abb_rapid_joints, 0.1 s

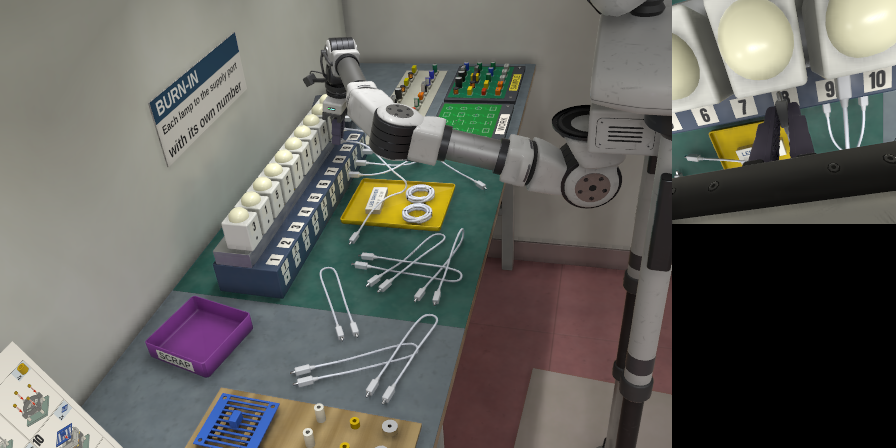R joints -15 105 89 74 84 91 119, 831 -238 137, 17 1 -99, 2 -100 0, 11. Torso joints 561. Base. Camera 209 1192 926, 35 -75 -56, -93 -34 -13
MoveAbsJ [-14.5,105.2,89.0,73.7,84.1,90.7,119.2], vmax, fine, tool0;
g_MoveTo 10.8;
Set_torso [561.0];
Set_base [0.0,0.0,0.0];

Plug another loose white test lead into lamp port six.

MoveAbsJ [-14.5,105.2,89.2,73.6,84.4,90.4,119.2], vmax, fine, tool0;
g_MoveTo 0.0;
Set_base [0.2,0.0,0.0];
